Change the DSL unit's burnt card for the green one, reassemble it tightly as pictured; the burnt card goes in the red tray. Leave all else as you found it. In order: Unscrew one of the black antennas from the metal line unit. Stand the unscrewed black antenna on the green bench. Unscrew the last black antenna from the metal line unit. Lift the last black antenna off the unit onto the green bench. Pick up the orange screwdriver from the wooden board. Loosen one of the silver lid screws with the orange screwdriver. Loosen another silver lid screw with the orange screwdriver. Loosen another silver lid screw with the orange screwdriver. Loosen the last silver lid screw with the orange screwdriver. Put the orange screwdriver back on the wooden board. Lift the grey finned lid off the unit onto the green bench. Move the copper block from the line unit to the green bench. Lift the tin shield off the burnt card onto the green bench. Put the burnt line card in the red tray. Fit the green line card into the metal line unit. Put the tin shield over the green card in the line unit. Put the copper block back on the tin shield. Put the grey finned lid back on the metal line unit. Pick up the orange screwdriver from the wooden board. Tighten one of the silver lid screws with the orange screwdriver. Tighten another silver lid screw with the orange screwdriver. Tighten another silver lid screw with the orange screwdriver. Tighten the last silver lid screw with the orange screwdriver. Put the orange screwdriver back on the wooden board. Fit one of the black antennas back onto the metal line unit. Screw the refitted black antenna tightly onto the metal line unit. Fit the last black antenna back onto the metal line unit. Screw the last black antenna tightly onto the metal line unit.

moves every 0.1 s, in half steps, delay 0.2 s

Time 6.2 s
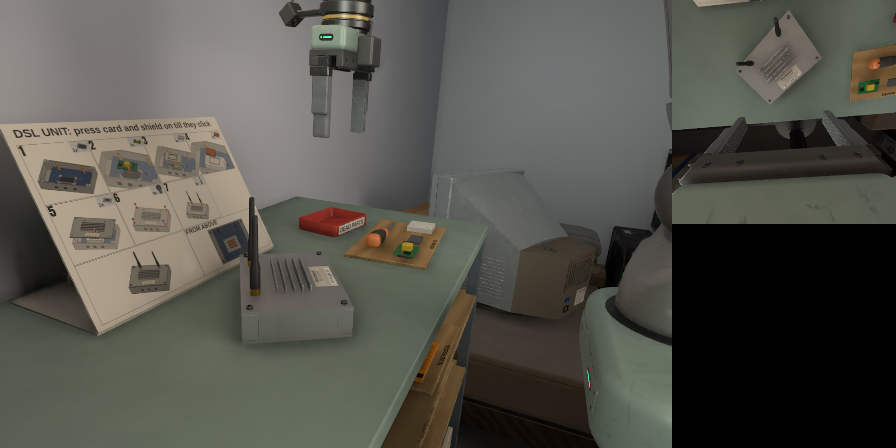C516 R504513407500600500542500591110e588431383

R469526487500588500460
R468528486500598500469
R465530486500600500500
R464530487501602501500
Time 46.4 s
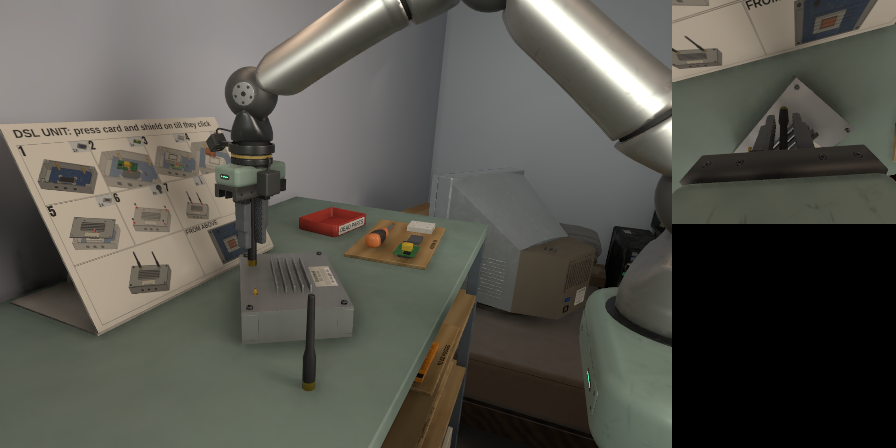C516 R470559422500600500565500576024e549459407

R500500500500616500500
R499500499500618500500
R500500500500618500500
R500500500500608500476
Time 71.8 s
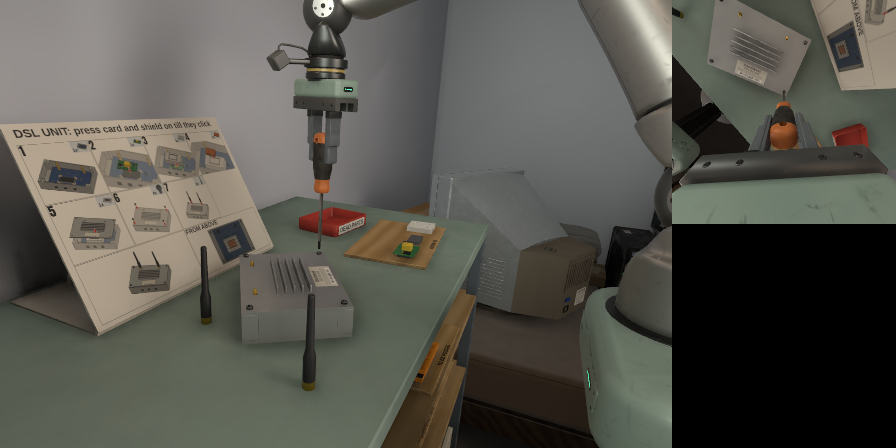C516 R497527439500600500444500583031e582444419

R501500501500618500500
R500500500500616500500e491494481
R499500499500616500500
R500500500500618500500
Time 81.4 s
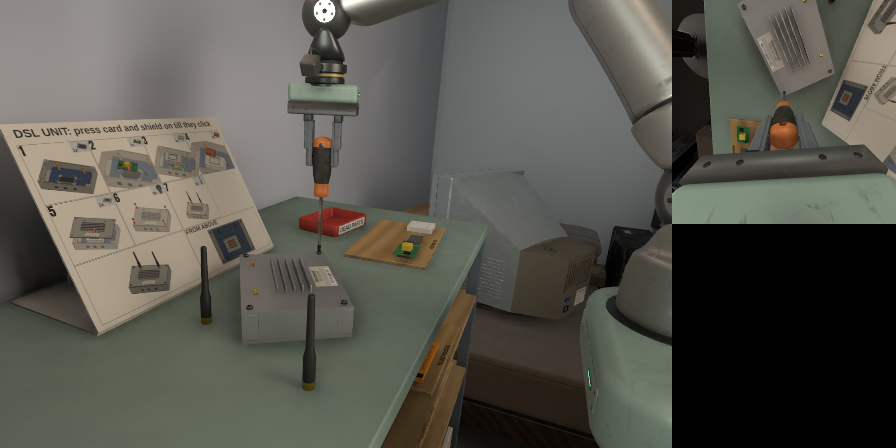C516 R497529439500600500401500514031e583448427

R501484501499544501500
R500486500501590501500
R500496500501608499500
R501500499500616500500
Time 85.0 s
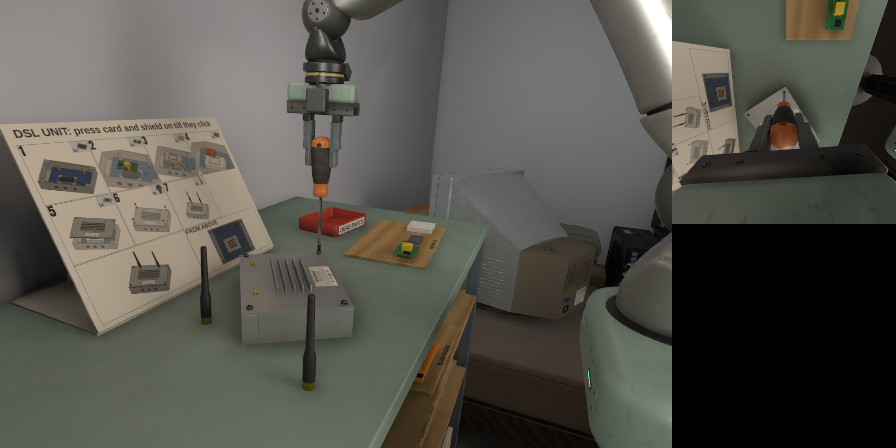C516 R496529439500600500596500473031e575440406

R501506501500384500500
R501506501501384501500
R501506501501386501500
R501506501500386500500e510510529
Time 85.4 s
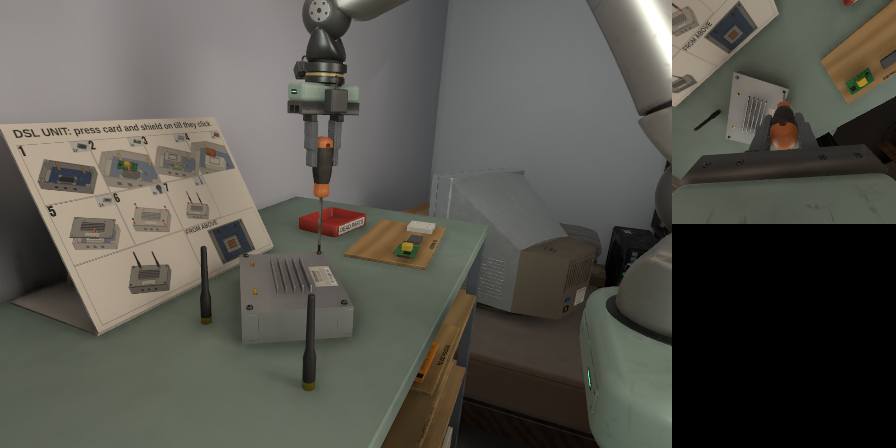C516 R497529439500600500576500565031e577441411

R499506501500384500500
R500506503500384500500
R500506500501384501500
R500506500501384501500e513514534
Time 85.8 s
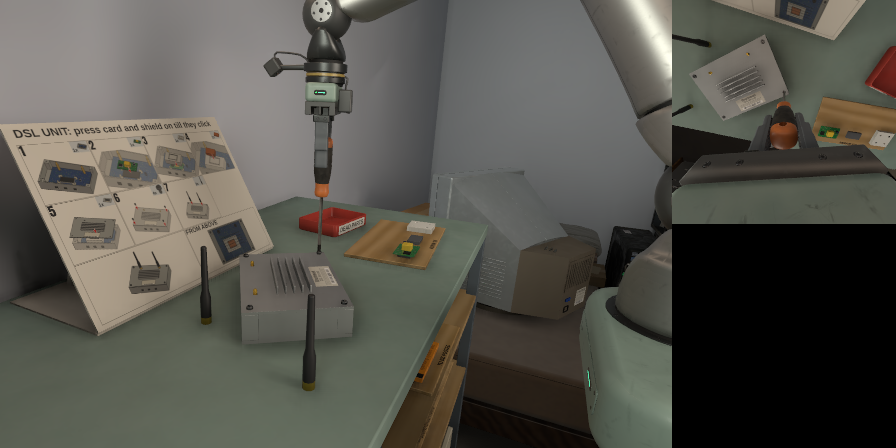C516 R497529439500600499499501600031e580443416

R499506501500384500500
R500506503499386501500
R500506503499386501500
R499506501500384500500
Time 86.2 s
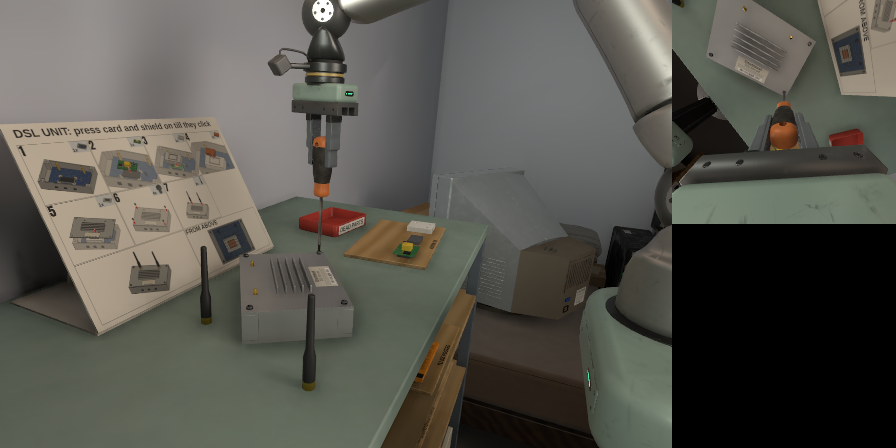C516 R497529439501600500430500571031e582446423

R499504501500384500500e511524541
R500500500499398501500
R501492501499466501500
R500484500500542500500
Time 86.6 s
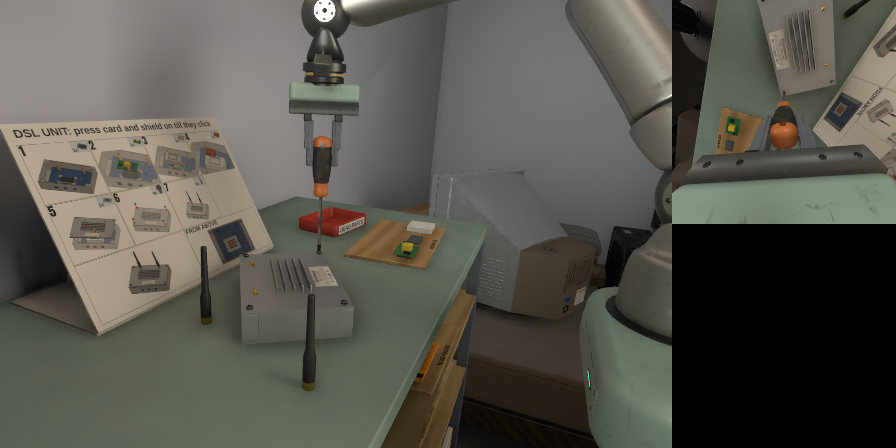C516 R497528439501600500400501492031e584450430

R500486497501590501500
R500496500500610500500
R500500500500614500500e490484468
R500500500500616500500
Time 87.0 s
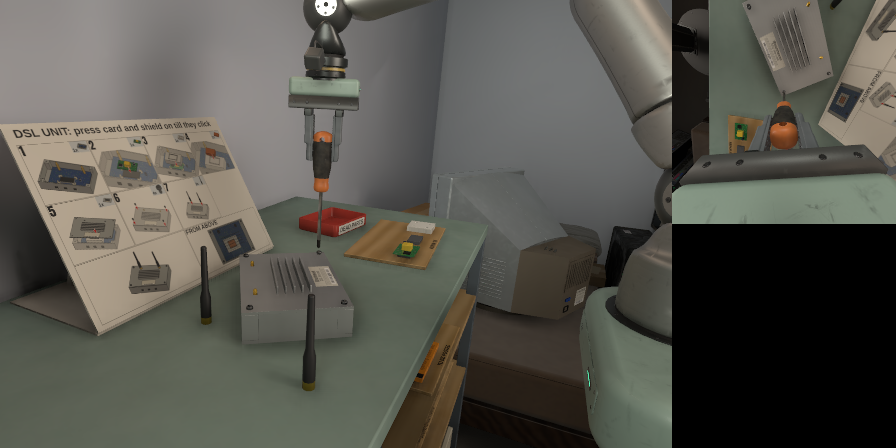C516 R497526439500600500402500519031e585448428

R501500499500618500500
R501500499500618500500
R500500500500618500500
R500498500499616499500
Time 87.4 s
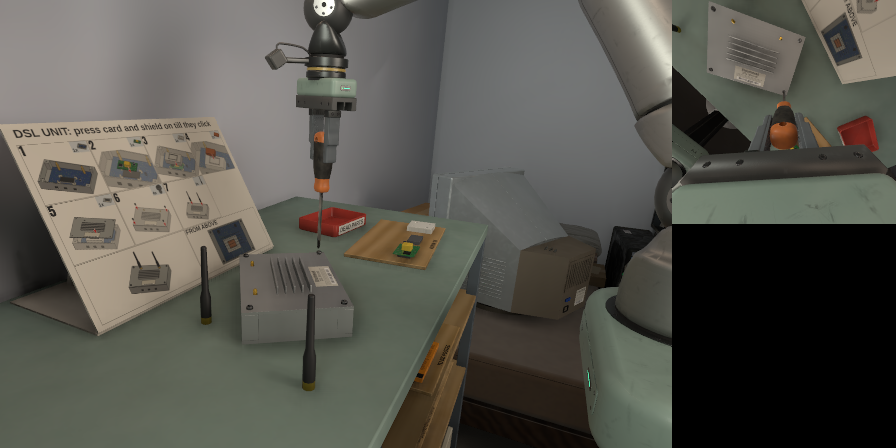C516 R497527439500600500454500589031e582444420

R499500499499616499500e489494480
R499500499500618500500
R500500500500618500500
R499500499500616500500
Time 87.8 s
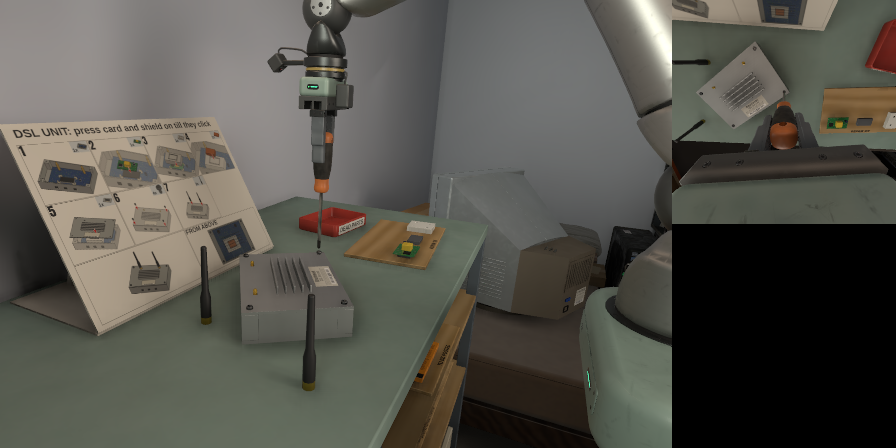C516 R497527439500600499529500596031e580442414

R500500500500616500500
R500498500500618500500e492496483
R500500500500618500500
R499502501500618500500
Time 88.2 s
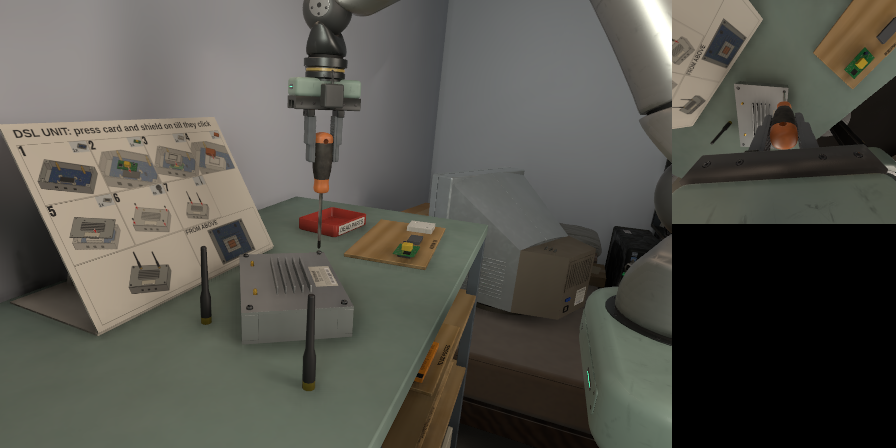C516 R497527439500600500597500526031e577440409

R499500499500618500500
R500500500500616500500
R500500500500616500500
R499500501500610500500e493500490
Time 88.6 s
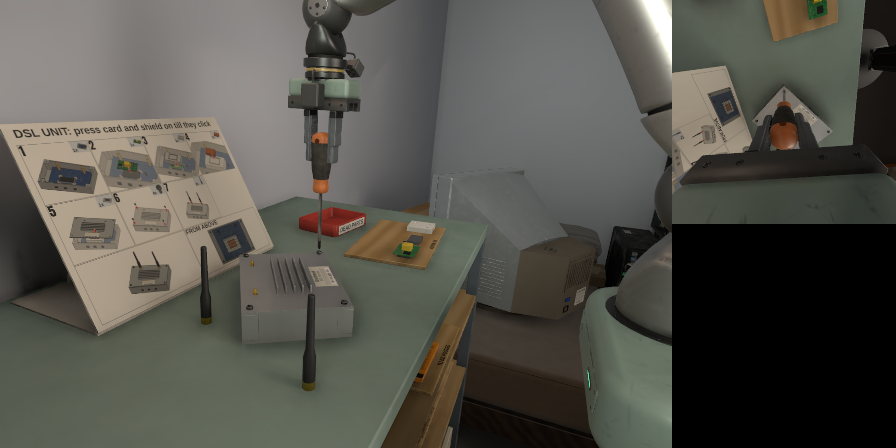C516 R496527439500600500580500440031e575440405

R499498501500568500500
R501498501500524500500
hold
R500500500
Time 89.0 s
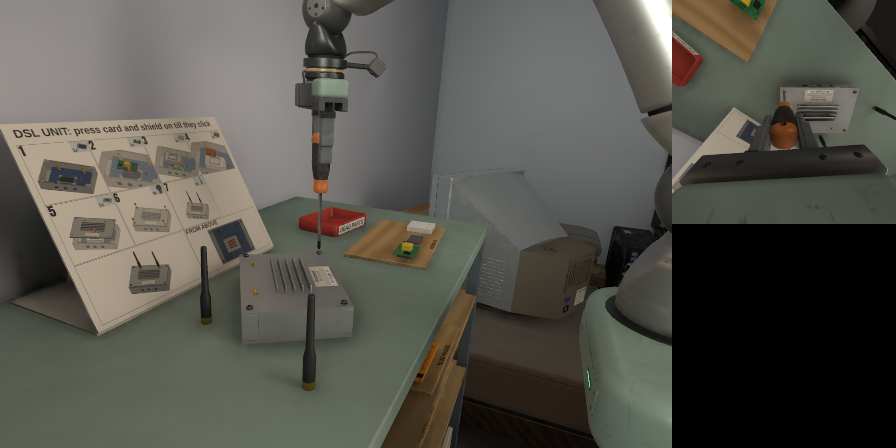C516 R496527439500600500529500404031e574440402

R500502500
R500510500
R500516500500492500500
R500512500500452500500
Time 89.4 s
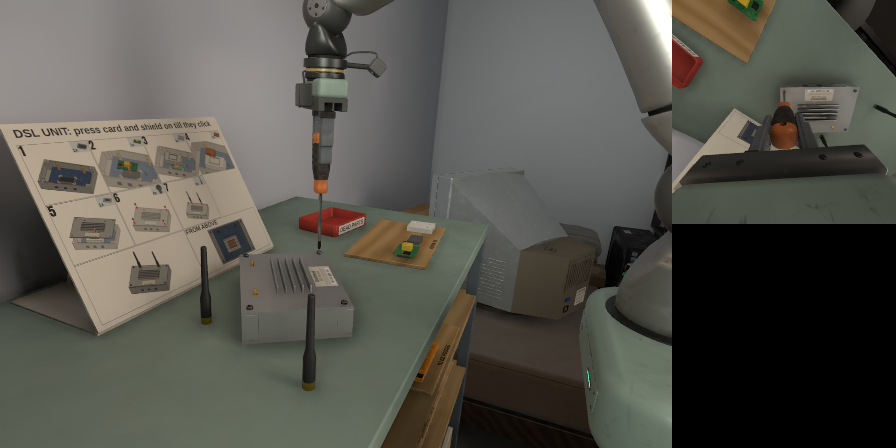C516 R497527439500600500529500404031e574440402

R500506500500408500500
R500506500500388500500
R500506500500386500500
R501506499500384500500
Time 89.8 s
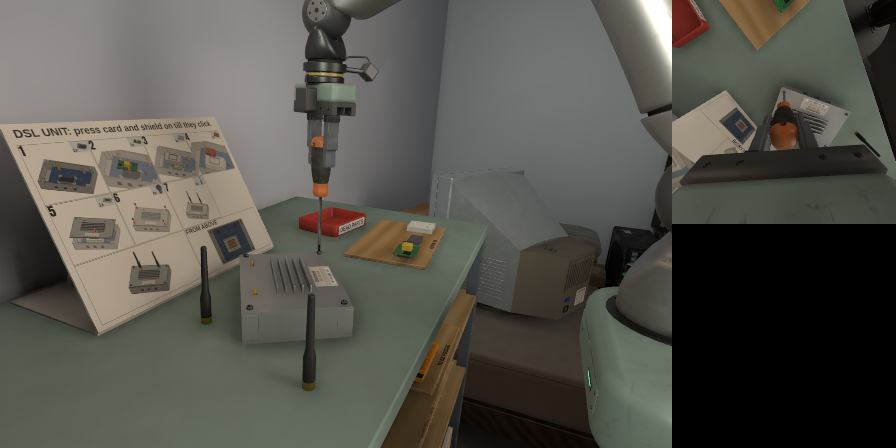C516 R496528439500600500560500420031e574440404

R501506499500384500500e512504525
R501506501500384500500
R501506501500384500500
R501506501500384500500
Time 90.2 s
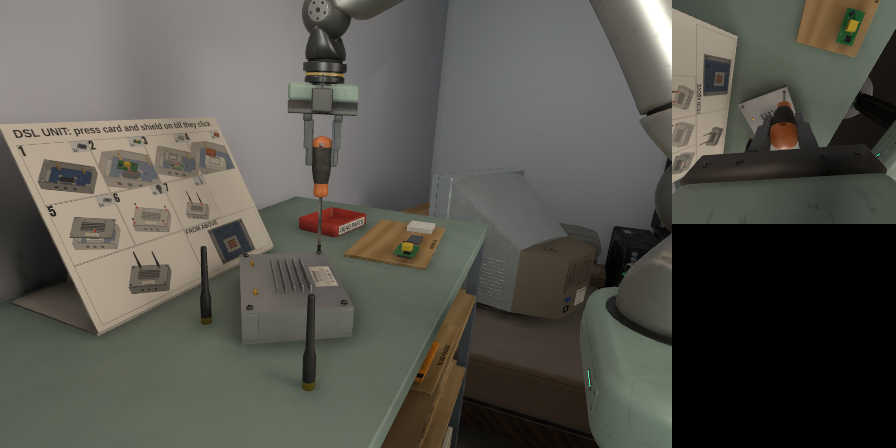C516 R497528439500600500600500506031e576440407

R501506501500386500500
R501506501500384500500e512508527
R501506501500384500500
R501506501500384500500
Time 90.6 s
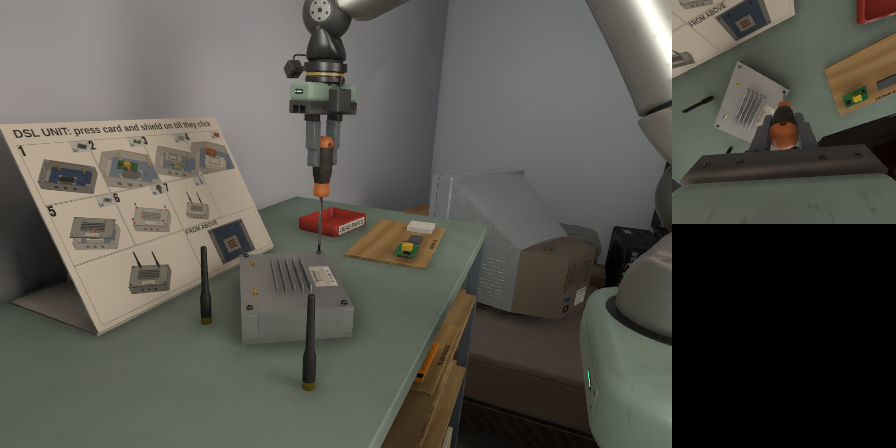C516 R497528439500600500560500580031e578441412

R500506503500384500500
R500506503500384500500e513512534
R500506503500384500500
R501506501500386500500
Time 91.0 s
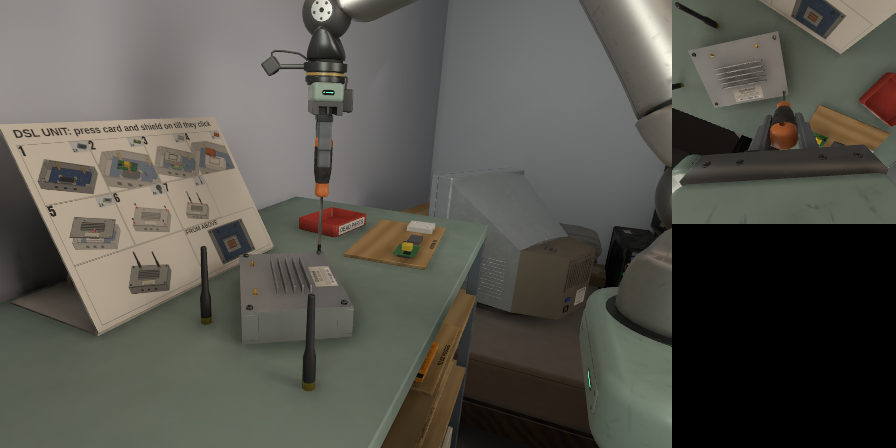C516 R497528439501600500477500597031e580443418

R500506500500386500500
R499506501500384500500e513522540
R500506503499384501500
R500504503499384501500
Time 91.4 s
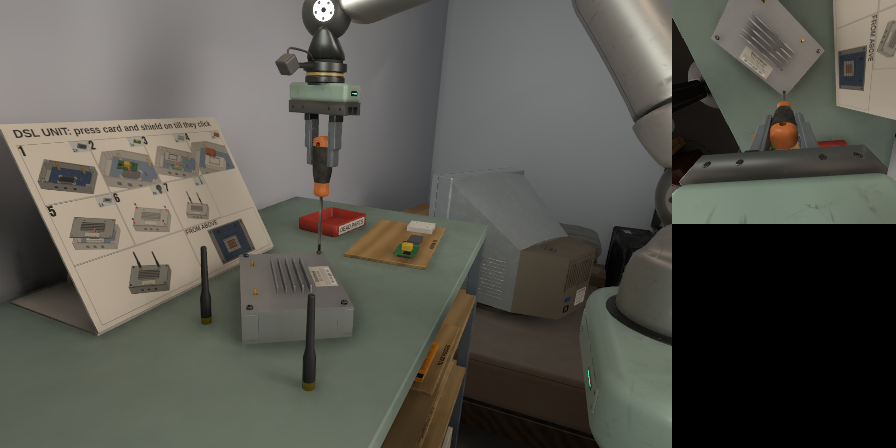C516 R497528439501600501411500545031e583446424

R500500500500398500500
R500492500500466500500
R501484501499542501500
R500488500500590500500e497480473
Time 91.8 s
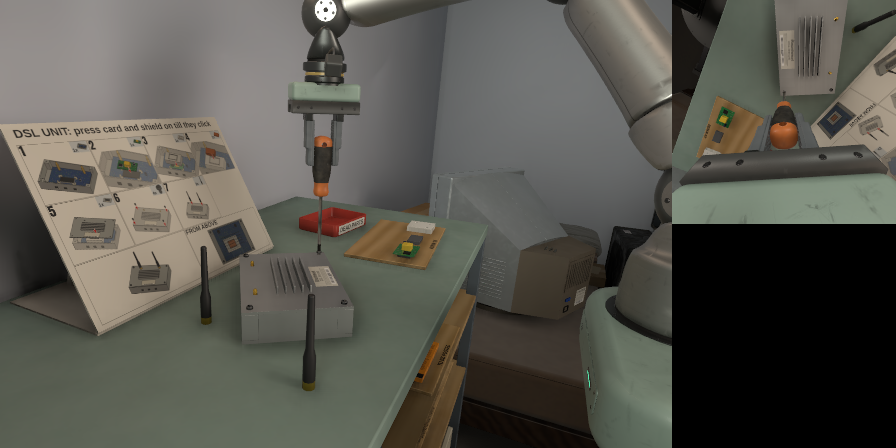C516 R497528439501600500404501472031e585451432

R499496499500610500500e493480469
R500500500500614500500
R501498499500616500500
R501500499500618500500
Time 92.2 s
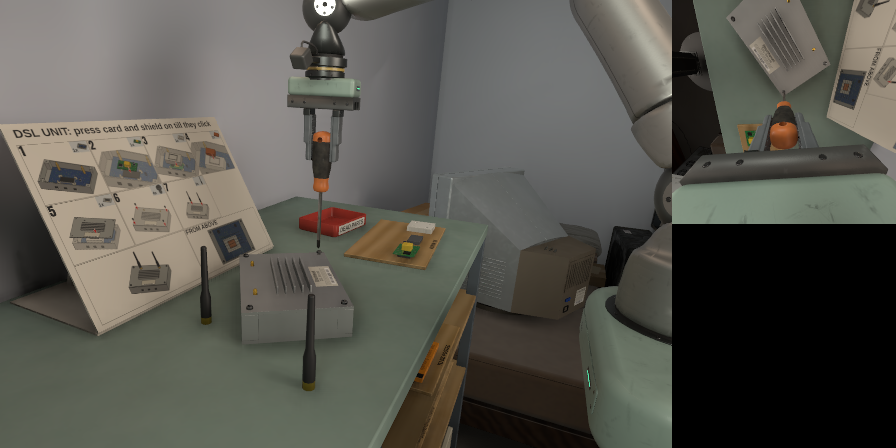C516 R497526439500600500408500540031e584447427

R501500499500618500500
R500500500500616500500e490490474
R499500499500616500500
R500500500500618500500
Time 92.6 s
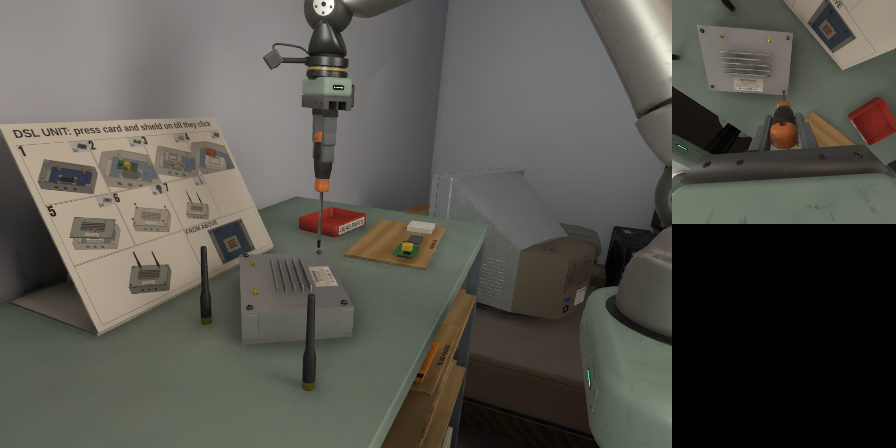C516 R497526439500600500474500597031e582443419

R499500499500618500500
R500500500500618500500
R500500500500616500500e492496483
R499500499500616500500
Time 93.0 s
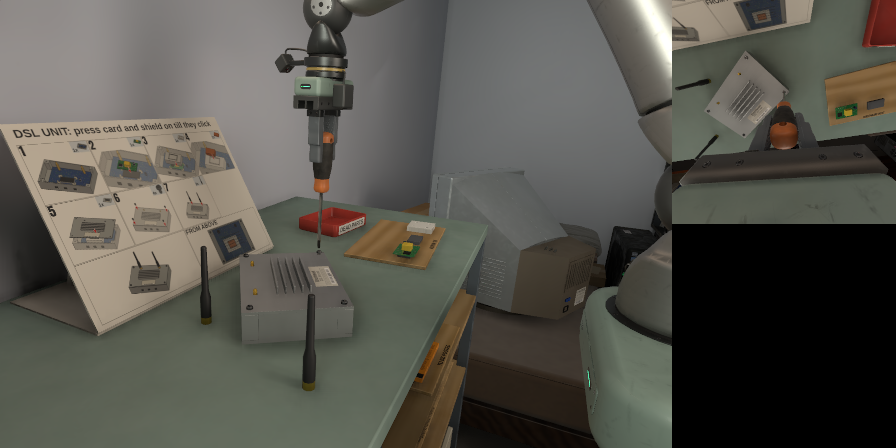C516 R497527439500600500550500586031e579441413

R499500501500618500500
R499498499500618500500
R500498500500616500500
R499500501500616500500
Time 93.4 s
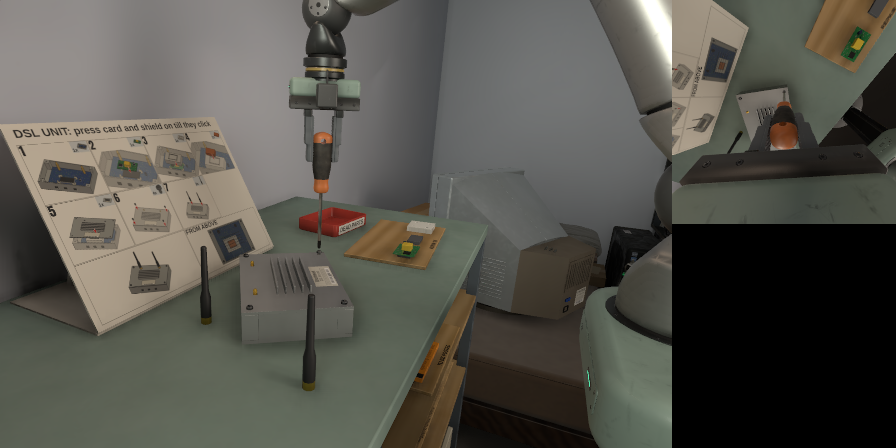C516 R497527439500600500600500503031e577440408

R499500501500618500500
R500500500500618500500e493498487
R500500500501610501500
R501500501501568501500
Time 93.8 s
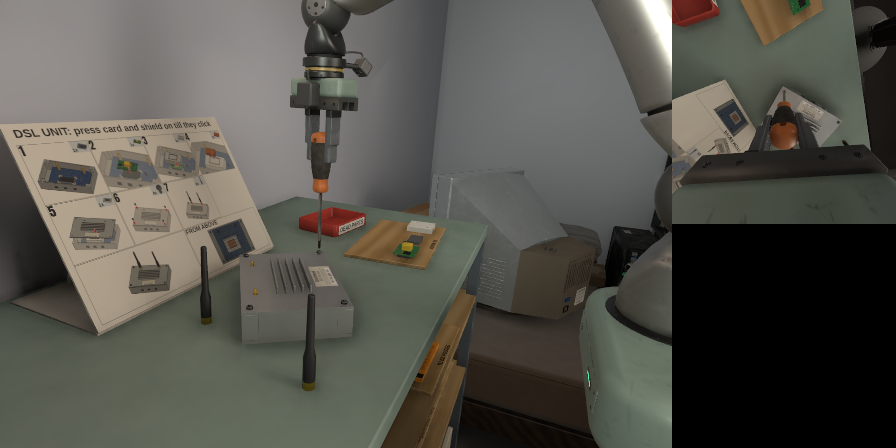C516 R496527439500600500565500424031e575440404

R500500500500522500500
hold
R500500500500500500500
R500500500
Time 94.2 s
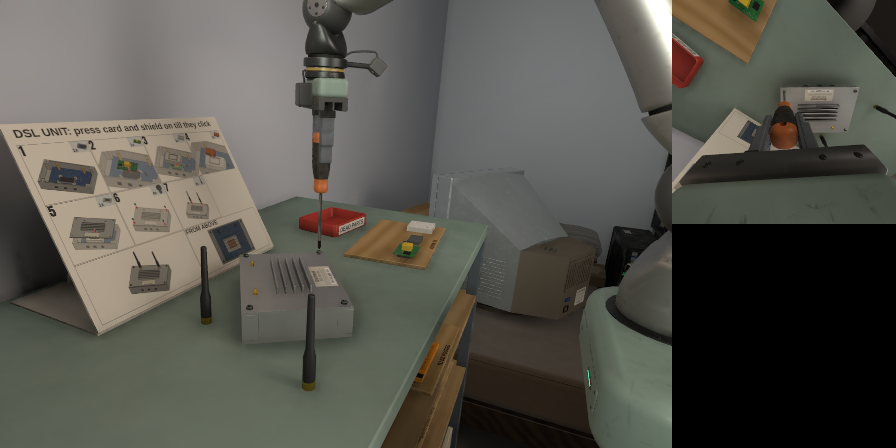C516 R496527439500600500529500404031e574439402

R500508500
R500516500500492500500
R500512500500452500500
R500508500500408500500
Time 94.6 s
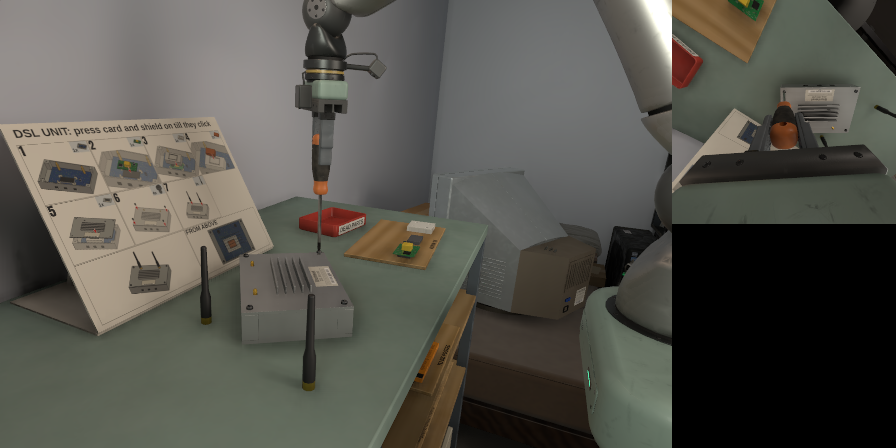C516 R496528439500600500530500404031e574440402

R500508500500390500500
R500506500500386500500e510504523
R500506500500384500500
R501506501500384500500
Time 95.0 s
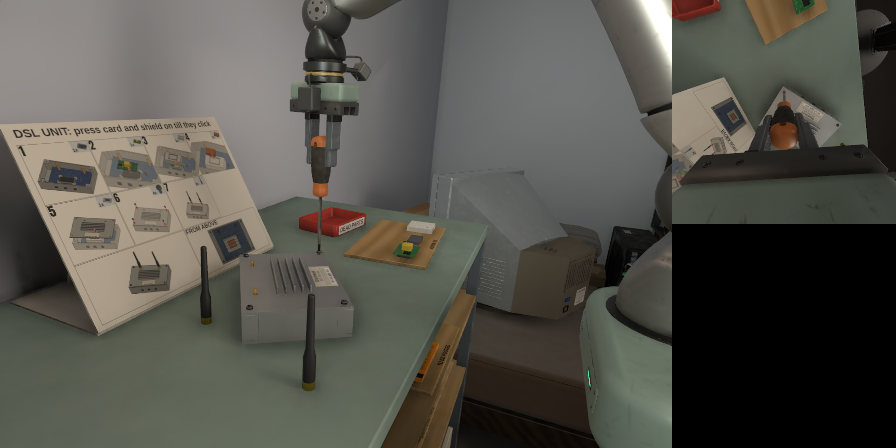C516 R496528439500600500583500444031e575440404

R501506501500386500500
R501506501500386500500
R501506501500384500500e510508526
R501506501500384500500
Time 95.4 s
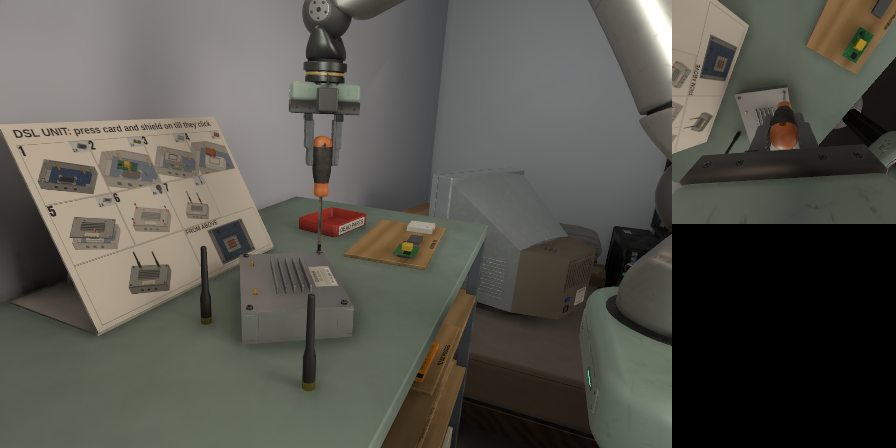C516 R497528439500600500596500527031e577441409

R501506501500386500500
R500506500501386501500
R500506500501384501500e512510530
R500506503500384500500
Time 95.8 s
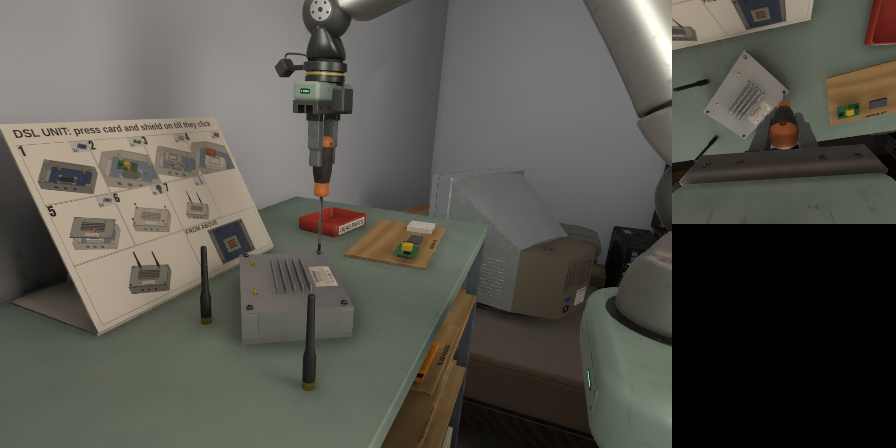C516 R497528439500600500541500591031e579442414

R500506503500384500500
R500506503500384500500
R500506503500386500500e513516537
R500506503499386501500
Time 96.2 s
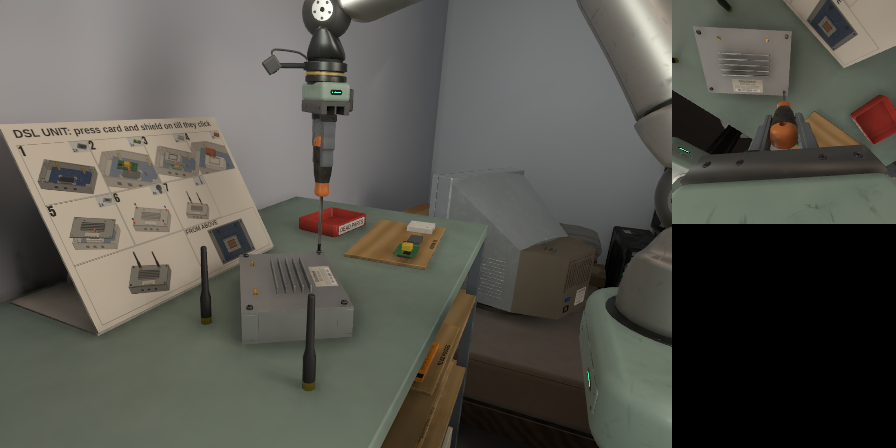C516 R497528439501600500466500594031e581444420

R501506501499384501500
R500506500500384500500
R499506501500386500500e510526540
R499506501500386500500
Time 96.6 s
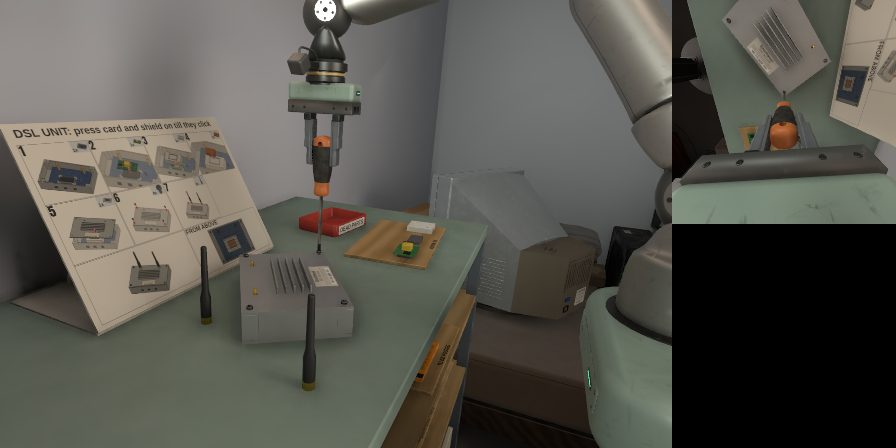C516 R497528439500600500406500535031e584448427

R500506500499384501500
R500506500499392501500
R499506501500434500500e505524528
R499506501500476500500
